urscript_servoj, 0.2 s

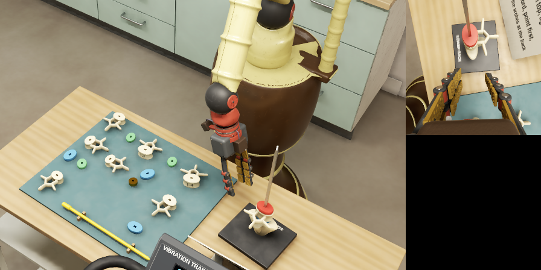R joints -14 17 21 107 31 33 -94, 536 209 148, 3 29 -96, 99 -14 -1, 47. Torso joints 194. Base. Camera 1500 678 1417, -60 -37 -72, -57 82 5
servoj([-0.2495, 0.2937, 0.3749, 1.8596, 0.5422, 0.5693, -1.6351])
rq_move(163)
set_torso([0.194])
set_base([0.000, 0.000, 0.0000])

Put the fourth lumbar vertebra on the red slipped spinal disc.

servoj([-0.2506, 0.2827, 0.3660, 1.8988, 0.4787, 0.5065, -1.4269])
set_base([0.000, 0.000, -0.0001])
